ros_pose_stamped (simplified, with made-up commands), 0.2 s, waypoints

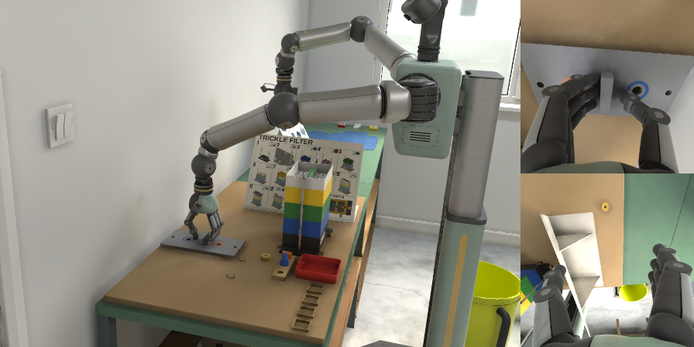R 583 -345 329, 0 -1 -100, 2 -100 1, 126, tips 0 -74 145, 23 73 147, 0 73 147, -23 73 147. L 669 266 53, 0 0 -100, 100 0 0, 30, tips 0 25 145, 23 -23 147, 0 -23 147, -23 -23 147. Base. Camera 77 1702 739, 26 -92 -29, -96 -29 4
right_pose: {position: {x: 0.5830, y: -0.3455, z: 0.3288}, orientation: {x: 1.000, y: 0.009, z: 0.000, w: 0.003}}
right_gripper: {position: 0.1261}
right_thumb: {thumb_x: 0.0000, thumb_y: -0.0742, thumb_z: 0.1448}
right_index: {index_x: 0.0230, index_y: 0.0731, index_z: 0.1469}
right_middle: {middle_x: 0.0000, middle_y: 0.0731, middle_z: 0.1467}
right_ring: {ring_x: -0.0230, ring_y: 0.0732, ring_z: 0.1467}
left_pose: {position: {x: 0.6692, y: 0.2658, z: 0.0526}, orientation: {x: 0.706, y: 0.708, z: -0.001, w: 0.000}}
left_gripper: {position: 0.0297}
left_thumb: {thumb_x: 0.0000, thumb_y: 0.0246, thumb_z: 0.1449}
left_index: {index_x: 0.0230, index_y: -0.0226, index_z: 0.1470}
left_middle: {middle_x: 0.0000, middle_y: -0.0228, middle_z: 0.1468}
left_ring: {ring_x: -0.0230, ring_y: -0.0228, ring_z: 0.1467}
base: {forward: 0.0000, left: 0.0000, turn_left: 0.000}

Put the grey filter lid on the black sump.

right_pose: {position: {x: 0.5831, y: -0.3456, z: 0.3287}, orientation: {x: 1.000, y: 0.009, z: -0.001, w: 0.003}}
right_thumb: {thumb_x: 0.0000, thumb_y: -0.0739, thumb_z: 0.1447}
right_index: {index_x: 0.0230, index_y: 0.0724, index_z: 0.1467}
right_middle: {middle_x: 0.0000, middle_y: 0.0724, middle_z: 0.1466}
right_ring: {ring_x: -0.0230, ring_y: 0.0726, ring_z: 0.1465}
left_pose: {position: {x: 0.6693, y: 0.2658, z: 0.0525}, orientation: {x: 0.706, y: 0.708, z: 0.000, w: 0.000}}
left_gripper: {position: 0.0251}
left_thumb: {thumb_x: 0.0000, thumb_y: 0.0211, thumb_z: 0.1449}
left_index: {index_x: 0.0230, index_y: -0.0181, index_z: 0.1470}
left_middle: {middle_x: 0.0000, middle_y: -0.0188, middle_z: 0.1468}
left_ring: {ring_x: -0.0230, ring_y: -0.0188, ring_z: 0.1467}
base: {forward: 0.0002, left: 0.0000, turn_left: 0.000}
